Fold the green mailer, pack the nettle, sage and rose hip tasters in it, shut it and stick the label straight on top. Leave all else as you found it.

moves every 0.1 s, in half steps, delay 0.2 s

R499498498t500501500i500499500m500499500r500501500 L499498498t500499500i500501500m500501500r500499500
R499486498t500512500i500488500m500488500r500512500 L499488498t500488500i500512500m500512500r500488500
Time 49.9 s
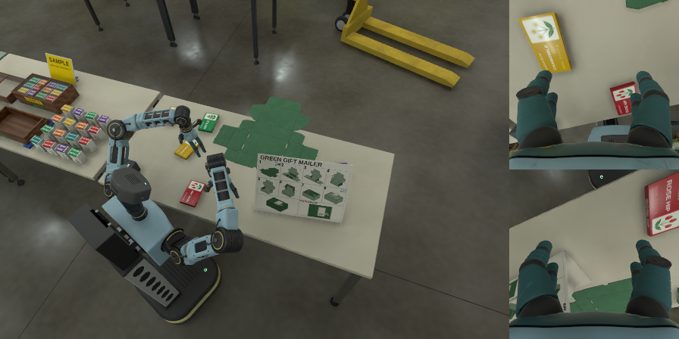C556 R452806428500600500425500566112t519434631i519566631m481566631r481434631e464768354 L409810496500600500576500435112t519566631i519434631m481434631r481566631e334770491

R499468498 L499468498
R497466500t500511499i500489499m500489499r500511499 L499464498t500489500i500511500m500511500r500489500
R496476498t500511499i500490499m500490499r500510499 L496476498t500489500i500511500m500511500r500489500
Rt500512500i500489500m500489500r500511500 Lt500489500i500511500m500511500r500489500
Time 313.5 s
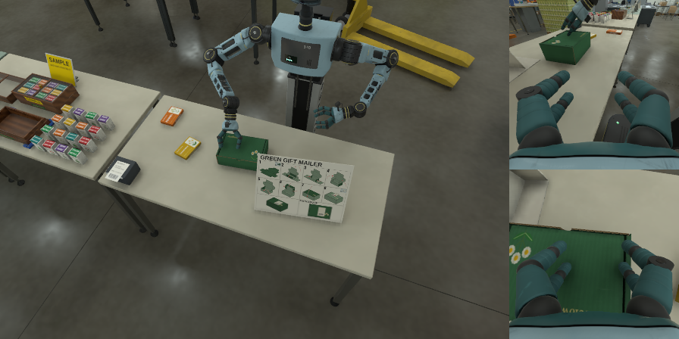C556 R453822503492570429401502512075t519455631i519546631m481546631r481456631e434769614 L571817542403524498498500600065t518540631i519459631m481460631r481540631e662770600

R433506415491500504500
R433506415490502503500r500499501e520502437
R432506418490502503500m500504499
R438506426491502504500r500498501
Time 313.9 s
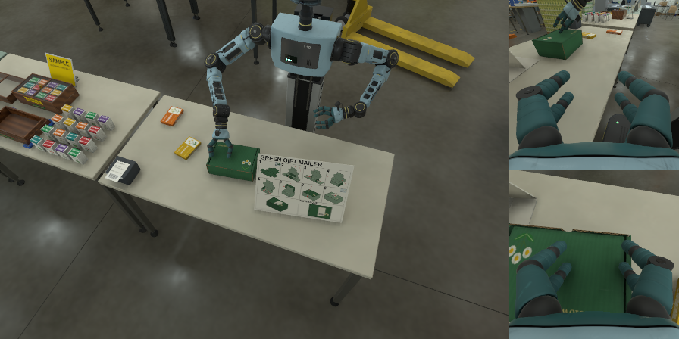C556 R440822487492566425401501512075t519455631i519546631m481547631r481456631e437771602 L571817542403524498498500600065t518540631i519459631m481460631r481540631e662770600

R448506439492502503500m500504500
R459506453
R468506464495502504500
R479506479r500498500
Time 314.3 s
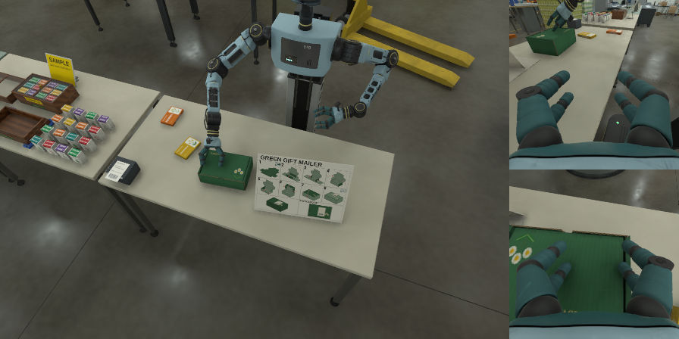C556 R432822476492563423401502512075t519455631i519546631m481546631r481455631e440770594 L571817542403524498498500600065t518540631i519459631m481460631r481540631e662770600

hold
hold
hold
hold
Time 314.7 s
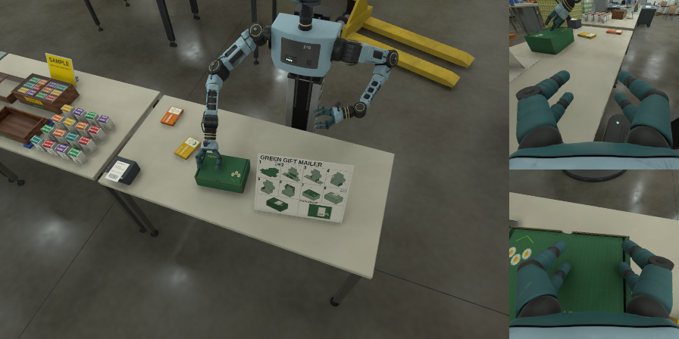C556 R430822473491562422401501513075t519455631i519546631m481545631r481454631e442770590 L571817542403524498498500600065t518540631i519459631m481460631r481540631e662770600

R496512498
R492514496
R475516494497502502500
R457516490494506502500
R440516488491510502500m500507499r500501501
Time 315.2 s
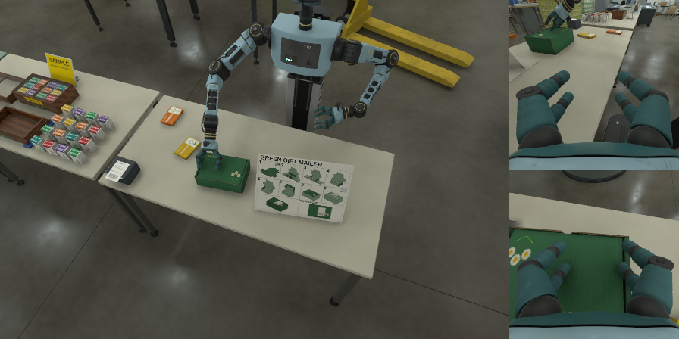C556 R429822473490562422401501513075t519455631i519546631m481545631r481453631e442770590 L572817542403524498498500600065t518540631i519459631m481460631r481540631e662770600

R433516488490512503500
R431516490490512503500m500509499r500503501
R431516490492510503500m500510499
R431516490492510503500m500511499r500505500
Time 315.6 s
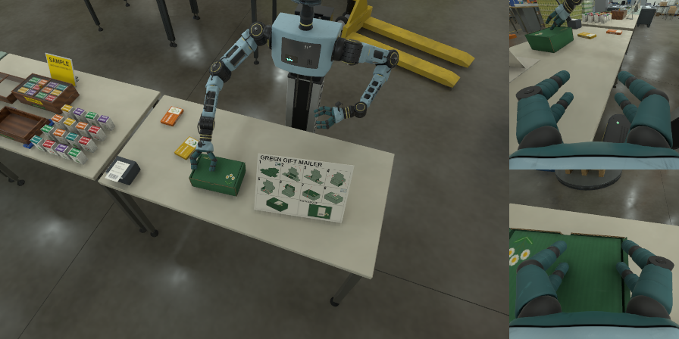C556 R421822471486557419402501517075t519455631i519546631m481542631r481451631e444771587 L572817542403524498498500600065t518540631i519459631m481460631r481540631e662770600

R434516490492510503500m500512499
R451516492494508502500r500505500
R470514498497506502500
Rm500511500r500504501
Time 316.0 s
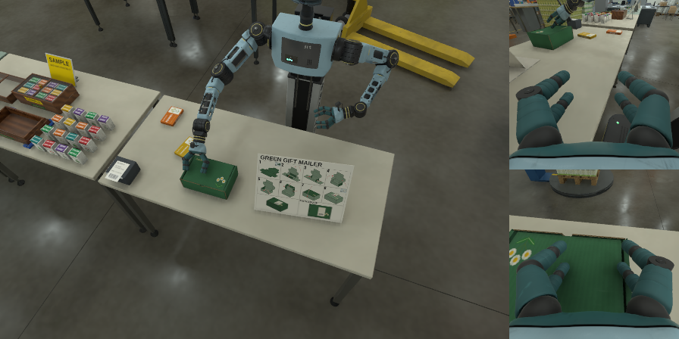C556 R411822469481552417403501522075t519455631i519546631m481544631r481453631e447770583 L572817542403524498498500600065t518540631i519459631m481460631r481540631e662770600

Rr500503501
Rr500503501
R490506500 L499494496
R494466502501500502500 L517464489e496490518
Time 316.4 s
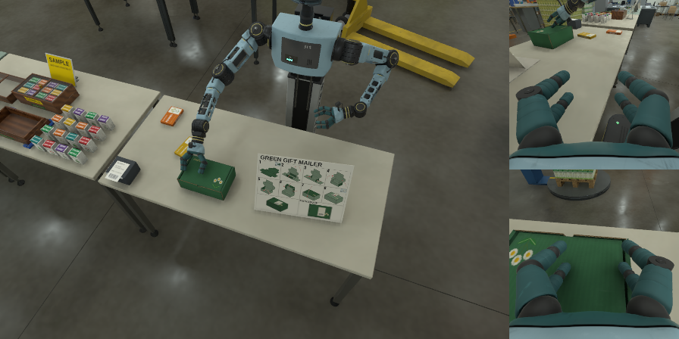C556 R410822469480551417403501524075t519455631i519546631m481546631r481455631e448770581 L572817542403524498498500600065t518540631i519459631m481460631r481540631e662770600

R506426508498496504500t500507500i500494500m500500499r500508500e448468547 L538428481e483492543
R545412526492488509500t500513500i500488500m500490500r500512500 L554404479e468502557
R587432551485480514500t500513500i500488500r500511500 L565394483e459516554
R617458564481472517500t500512500i500488500m500488500r500512500 L568394483e455532540
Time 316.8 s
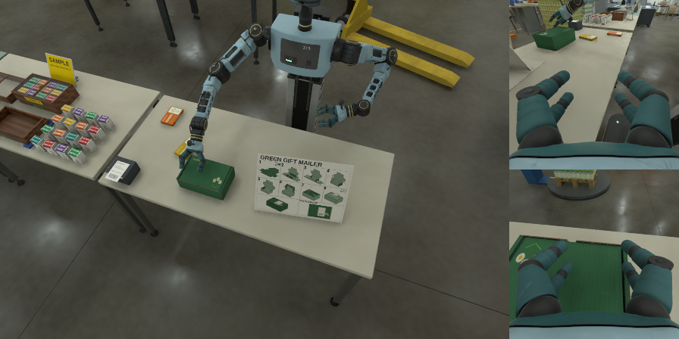C556 R411814469481551416402499522063t519461631i519541631m481547631r481462631e441767588 L577807538403525498498500600065t518540631i519459631m481459631r481540631e660769606

R628478565479468521500t500512500i500488500m500488500r500512500 L567394479e453550518
R631492563479466521500t500512500i500488500m500488500r500512500 L566396475e456562496
R631496563479466521500t500505500i500489500m500488500r500506500 L562402475e465564477
R633494565477466520500t500504500i500495500m500488500r500505500 L542430486e476548475
